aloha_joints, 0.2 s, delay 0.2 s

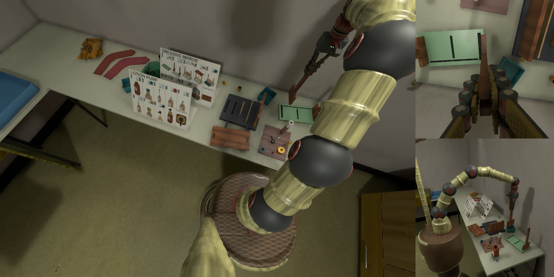R joints 25 30 16 65 1 70 -18, 668 -299 382, -1 2 -100, 13 99 1, 11. Torso joints 318. Base. Head 2 67. Camera 38 189 986, 39 1 -92, 3 -100 0
[0.443, 0.519, 0.280, 1.129, 0.010, 1.225, -0.314, 0.08, 0.318, 0.000, 0.000, 0.000, 0.028, 1.166]

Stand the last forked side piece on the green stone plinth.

[0.460, 0.575, 0.352, 1.159, 0.003, 1.064, -0.339, 0.00, 0.318, 0.000, 0.000, 0.000, 0.028, 1.166]
